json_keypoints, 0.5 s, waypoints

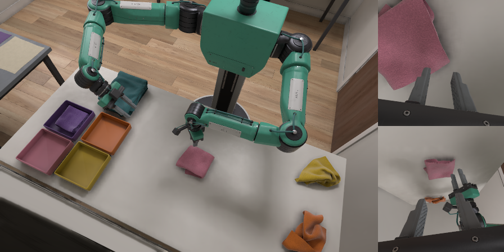R 578 -295 249, -3 74 -67, -100 -3 0, 43. L 509 -21 74, 8 7 -99, -72 -68 -10, 32. Base. Camera 976 118 1049, -47 -17 -86, -41 91 4
{"right": {"points": [581.0, -384.1, 329.6, 609.2, -293.8, 249.3, 545.9, -295.9, 249.6]}, "left": {"points": [499.5, -29.1, 193.4, 490.5, -38.6, 71.4, 527.7, -3.4, 76.7]}, "base": [0.0, 0.0, 0.000]}

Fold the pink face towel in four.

{"right": {"points": [580.8, -383.7, 330.4, 609.1, -293.4, 250.0, 545.8, -295.5, 250.3]}, "left": {"points": [501.4, -31.5, 151.2, 489.6, -40.3, 29.0, 535.2, -10.9, 34.7]}}
